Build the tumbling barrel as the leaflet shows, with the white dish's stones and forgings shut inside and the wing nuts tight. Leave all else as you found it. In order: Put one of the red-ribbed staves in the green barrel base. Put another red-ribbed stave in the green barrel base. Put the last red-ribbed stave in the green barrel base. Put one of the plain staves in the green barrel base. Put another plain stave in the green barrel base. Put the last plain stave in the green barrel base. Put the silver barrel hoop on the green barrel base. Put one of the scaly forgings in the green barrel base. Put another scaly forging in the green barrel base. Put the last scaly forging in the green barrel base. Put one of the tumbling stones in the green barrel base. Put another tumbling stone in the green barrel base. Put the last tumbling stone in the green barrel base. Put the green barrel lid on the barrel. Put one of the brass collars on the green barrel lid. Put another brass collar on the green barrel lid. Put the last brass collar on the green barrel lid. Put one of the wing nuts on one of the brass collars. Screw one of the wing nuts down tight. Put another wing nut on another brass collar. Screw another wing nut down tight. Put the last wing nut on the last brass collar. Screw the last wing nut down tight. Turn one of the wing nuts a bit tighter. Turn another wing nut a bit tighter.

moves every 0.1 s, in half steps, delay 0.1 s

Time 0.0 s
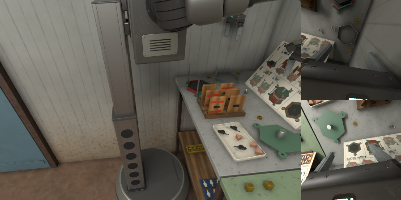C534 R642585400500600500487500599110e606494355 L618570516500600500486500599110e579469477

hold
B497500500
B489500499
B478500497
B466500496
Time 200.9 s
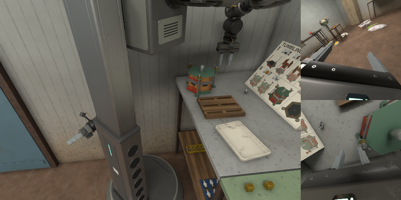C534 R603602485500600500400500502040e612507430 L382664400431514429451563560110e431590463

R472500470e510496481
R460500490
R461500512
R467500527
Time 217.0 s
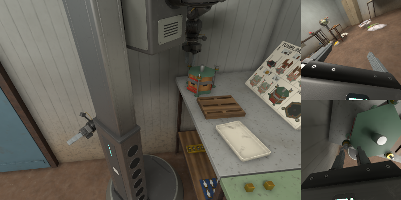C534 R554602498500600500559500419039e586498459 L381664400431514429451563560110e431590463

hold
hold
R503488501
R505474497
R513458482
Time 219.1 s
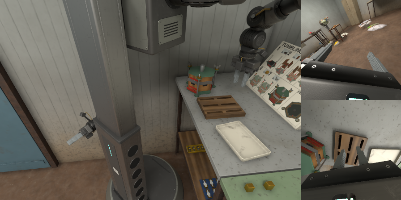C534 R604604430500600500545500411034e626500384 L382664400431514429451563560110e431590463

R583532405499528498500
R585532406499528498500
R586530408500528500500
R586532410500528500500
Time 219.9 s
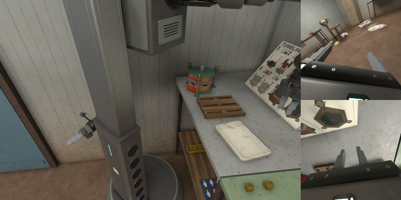C534 R639617391499600501507501400034e620506350 L382664400431514429451563560110e431590463

R591530416500528500500
R593532415500528500500
R592532418499526498500
R583530426499524498500
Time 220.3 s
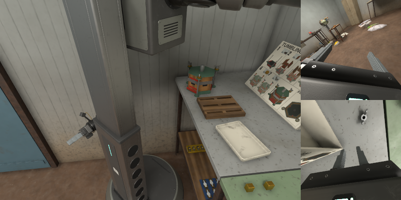C534 R660625371499600501485500401034e620513352 L382664400431514429451563560110e431590463

R570526440499520498500
R550520457499514498500
R532512476499510498500
R515506490
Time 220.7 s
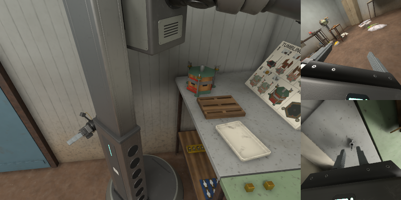C534 R673629360499600500473500404034e620523361 L382664400431514429451563560110e431590463

hold
hold
hold
R500508500
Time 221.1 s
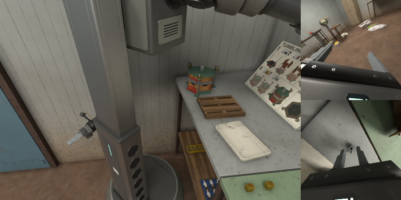C534 R674630359500600500471500404034e620524362 L382664400431514429451563560110e431590463

R500518500
R499526498
R499528498
R500526500
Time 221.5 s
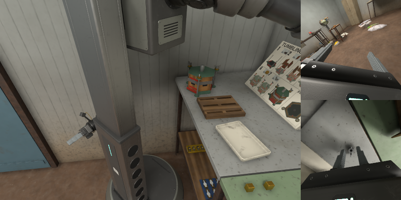C534 R674635359500600500471500404034e619530366 L382664400431514429451563560110e431590463

R500522500500500500466
R500514500
hold
hold
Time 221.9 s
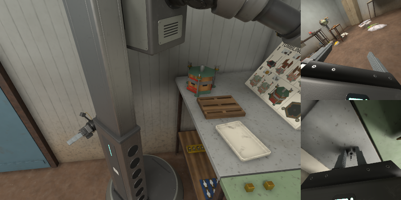C534 R674638359500600500471500404017e617535369 L382664400431514429451563560110e431590463

hold
hold
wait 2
R494492506500496500500
R486482512500490500500
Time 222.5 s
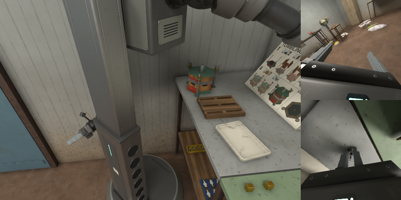C534 R674638359500600500471500404016e617535369 L382664400431514429451563560110e431590463

R470470528500478500500
R451460545500466500500
R431452562500454500500
R418450572501444502500
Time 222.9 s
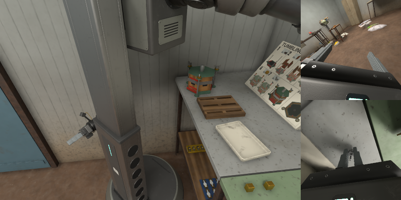C534 R667631366500600500489500401016e620517355 L382664400431514429451563560110e431590463

R410454578501438502500
R408458582501436502500
R409464584501436502500
R407468585501436502500e508474511
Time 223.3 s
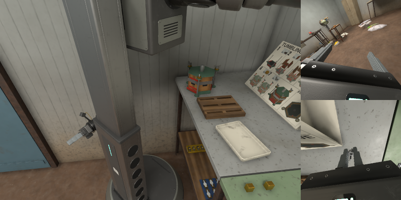C534 R649622382501600500532500405016e620508348 L382664400431514429451563560110e431590463

R406474583499436503500
R405474585499436503500
R407476585499436503500
R407476585500434500500
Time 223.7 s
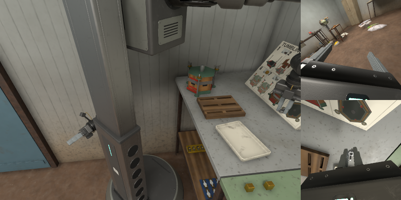C534 R633617396500600500566500425016e621506353 L382664400431514429451563560110e431590463

R406476583500434500500
R406474583500436500500e516492584
R405474585499434503500
R409474584499436503500
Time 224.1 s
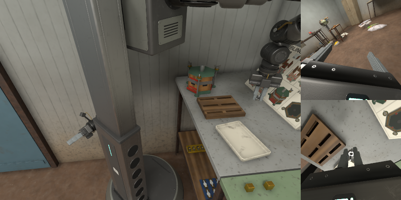C534 R612611416501600500595499468016e625504372 L382664400431514429451563560110e431590463

R407474585500434500500
R408476582500436500500
R406476583500436500500e486490633
R407474585500436500500e475486639
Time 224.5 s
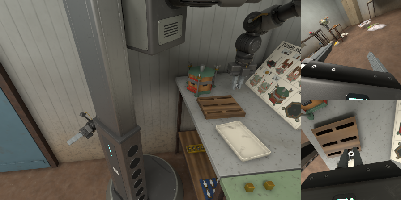C534 R593606433500600500599500514016e625504396 L382664400431514429451563560110e431590463

R407474585500434500500e464488635
R406476583499436503500e456488629
R409478579499438503500
R417480574500442500500
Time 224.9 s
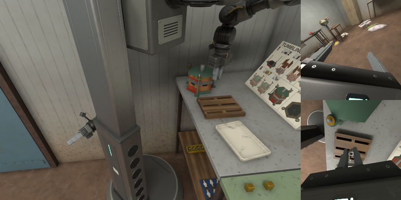C534 R574601450500600500582500557016e616501423 L382664401431514429451563560110e431590463

R431488562500452500500
R448496546500464500500
R470504528501480502500
R488506511503490501500
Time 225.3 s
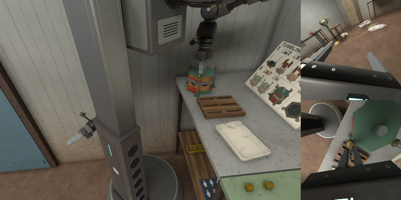C534 R561599462500600499560500580016e607501437 L381664401431514429451563560110e431590463

R498506501
hold
R500500500
hold
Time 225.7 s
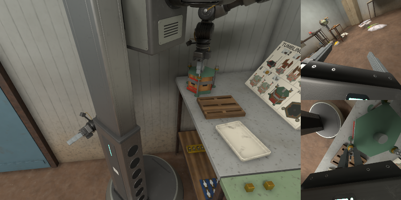C534 R560600462500600501559500581016e607501438 L382664400431514429451563560110e431590463

hold
hold
hold
hold
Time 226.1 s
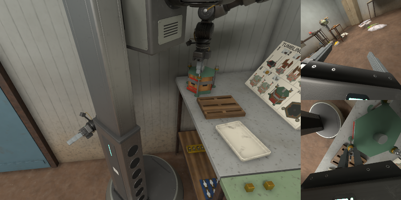C534 R560600463500600501559500581016e607501438 L382664400431514429451563560110e431590463

R499504498
R499508498
R499512498497500499500
R500512500
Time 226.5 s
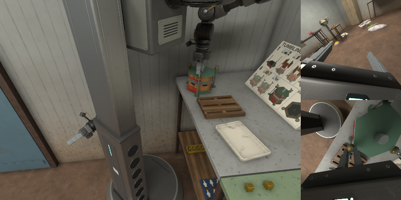C534 R560601462500600500559500581016e607503438 L382664400431514429451563560110e431590463

R500510500500500500500
R500508500
hold
hold
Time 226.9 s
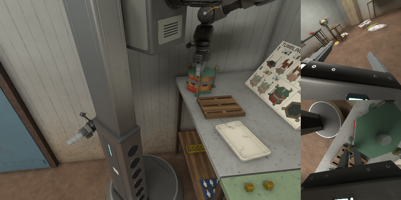C534 R560603462500600500559500581016e607504438 L382664400431514429451563560110e431590463

hold
R500502500
R500506500
R500508500
R500506500500500500524
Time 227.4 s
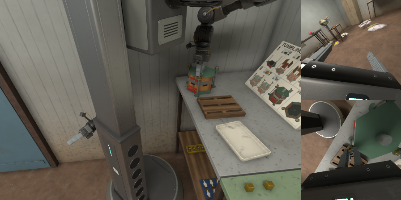C534 R560604462500600500559500581016e607505438 L381664400431514429451563560110e431590463

R500504500
hold
hold
hold
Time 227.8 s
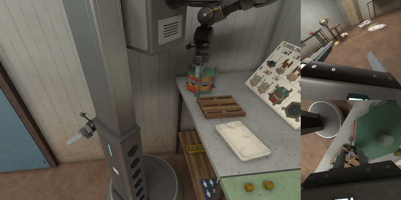C534 R560605462500600500559500581040e607505438 L382664400431514429451563560110e431590463

hold
R501498497
R512492480
R521484459
R512482450
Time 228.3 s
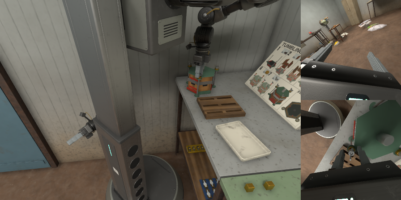C534 R561604461500600500559500581040e608505437 L381664400431514429451563560110e431590463

R493486454
R472492470
R459496488
R455498506e468500542
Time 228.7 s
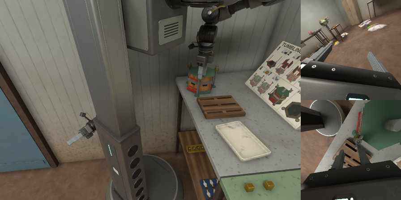C534 R559601452500600501559500581040e609504435 L382664400431514429451563560110e431590463

R460500519
R472500531
R483500541
R504500541
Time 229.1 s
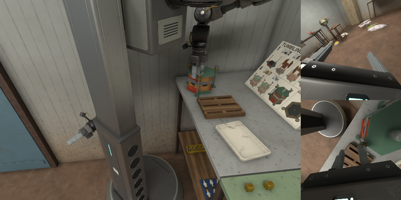C534 R553601455500600500559500581040e605504441 L382664400431514429451563560110e431590463

R525500534
R537500518
R543500495
R540500478
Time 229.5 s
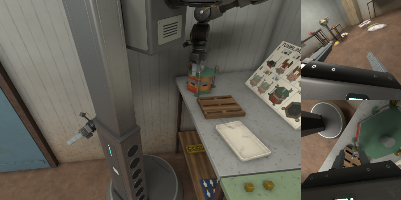C534 R556601461500600500559501581039e605503440 L381664400431514429451563560110e431590463

R535502468
R516502462
R493500458
R472500470
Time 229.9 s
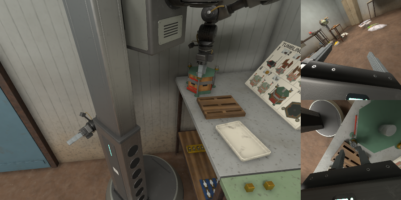C534 R562601455500600500559500581040e611503433 L382664400431514429451563560110e431590463

R459500483
R456500503
R462500518e467500540
R472500531e472494536
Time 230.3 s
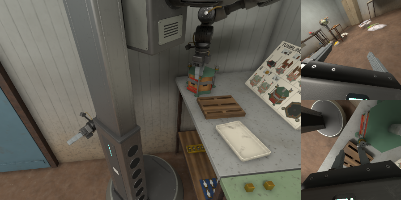C534 R555601453500600500559500581040e606504439 L382664400431514429451563560110e431590463

R483500541
R505500543
R525500534
R538500516
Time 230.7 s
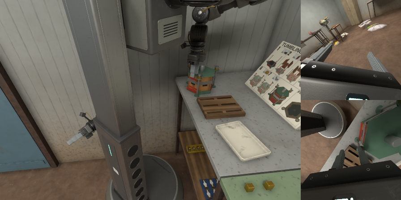C534 R553602460500600499559501581039e604503441 L381664400431514429451563560110e431590463

R543500495
R541500480
R536500469
R515500460
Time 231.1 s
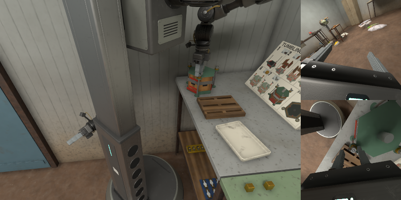C534 R560602460500600500559500581040e608503437 L381664400431514429451563560110e431590463

R491500459
R472502470
R459502483
R456500503
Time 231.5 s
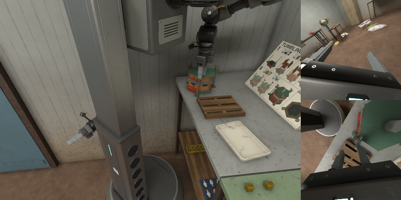C534 R559602452500600500559500581040e609504435 L382664400431514429451563560110e431590463

R459500517
R470500532
R483500541
R505500543
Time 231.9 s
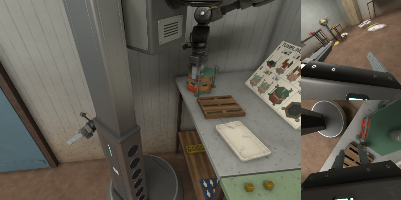C534 R553602456500600500559500581040e604505442 L382664400431514429451563560110e431590463

R525500534
R538500516
R543500495e525486471
R541500480e525490466
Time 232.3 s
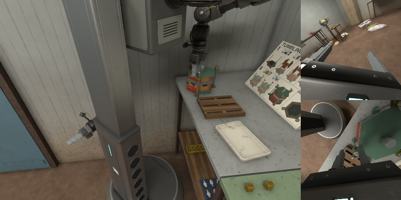C534 R556602461500600499559501581039e605504440 L381664400431514429451563560110e431590463

R537500471e527494465
R516500462
R493500458
R472500470
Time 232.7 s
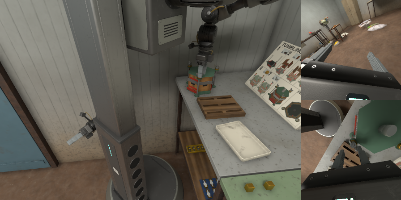C534 R562602456500600500559500581040e610503433 L382664400431514429451563560110e431590463

R458500486
R456500503
R461500517
R470500532
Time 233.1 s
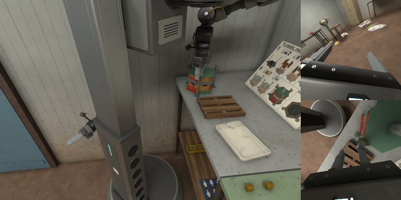C534 R556602453500600500559500581040e606505439 L382664400431514429451563560110e431590463

R482500542
R505500543
R525500534
R537500518
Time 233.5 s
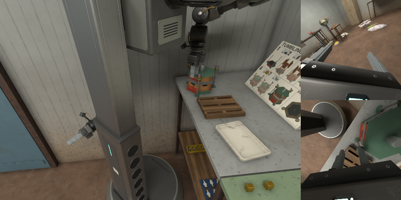C534 R553602460500600499559501581039e604504441 L381664400431514429451563560110e431590463

R540500499502496499500
R535504497502480499500
R523508505500462500500
R509512509500448500500e497494504
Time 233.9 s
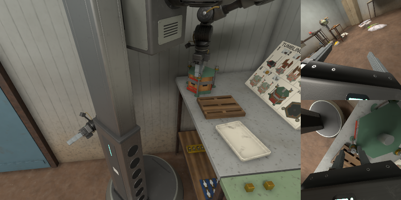C534 R560602461500600500554500584040e607504437 L381664400431514429451563560110e431590463

R500512504500444500488e495496507
R498508501500458500500
R499506498500478500500
R501504497500492500500
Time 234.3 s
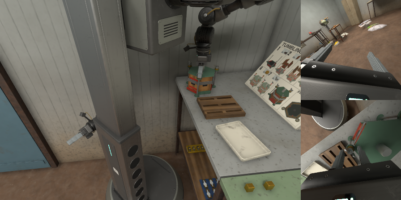C534 R561605462500600500521500598033e607503438 L381664401431514429451563560110e431590463

hold
R500500500
hold
hold
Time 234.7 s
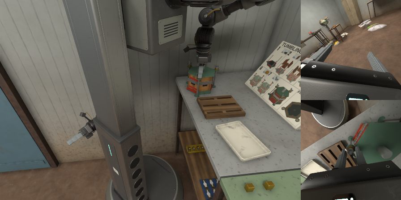C534 R561605462500600500519500598028e607504438 L382664400431514429451563560110e431590463

hold
hold
R500500500500506500496
R500500500500512500500
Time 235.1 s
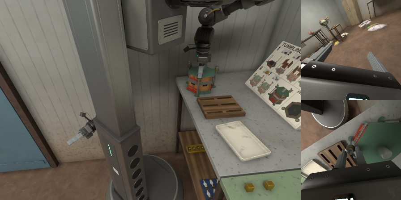C534 R561605462500600500519500598028e607504438 L382664400431514429451563560110e431590463

R500500500500518500500
R500500500500526500496
R500500500500548500500
R500500500500574500496
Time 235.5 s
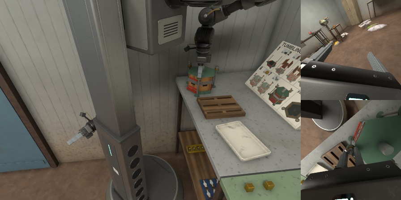C534 R561605461500600500540500592020e607505437 L382664400431514429451563560110e431590463

R500500500500598500500
R501500502500612500496
R501500502500618500500e503510494
R501500502501618497500
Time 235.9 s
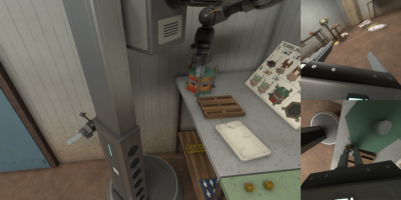C534 R561605461499600500587501550017e608507436 L381664400431514429451563560110e431590463

R501500502501618497500
R501500502500620500500
R501500502500620500500
R501500502500620500500e500512496
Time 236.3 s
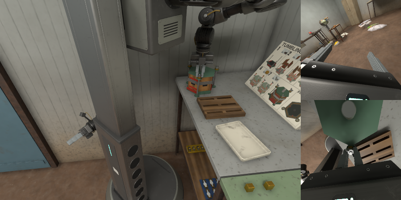C534 R561605461500600500591500459017e608511434 L381664400431514429451563560110e431590463

R501500502502620499500e500502500
R501500502500618500500e497488506
R501500502500620500500
R501500502500620500500e498502501
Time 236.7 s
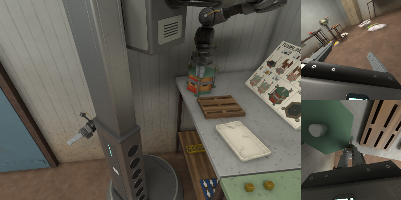C534 R561605461500600500532500405017e608510435 L381664400431514429451563560110e431590463

R501500502500622500500
R501500502500622500500e497496504
R501500502500622500500e497488506
R501500502500618500500
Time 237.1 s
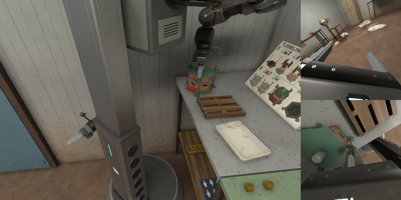C534 R561605461500600500451500413018e608510435 L382664400431514429451563560110e431590463

R501500502500604500500
R501500502500588500500
R501500502500570500506e500502500
R501500502500556500500
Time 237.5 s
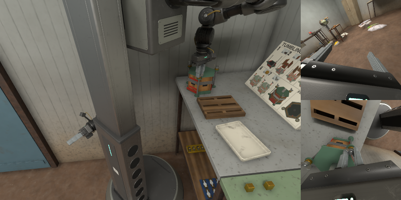C534 R561605461500600500410500456019e608511434 L382664400431514429451563560110e431590463

R501500502500536500500
R501500502500518500506
hold
hold
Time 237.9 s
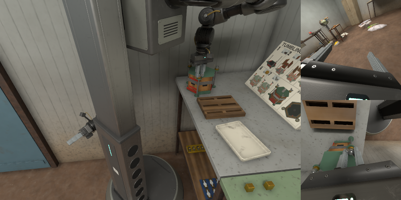C534 R561605461500600500405500468020e608511434 L382664400431514429451563560110e431590463

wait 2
R501500502500530500500
R501500502500552500500e498484508
R501500502500558500500
R501500502500548500500
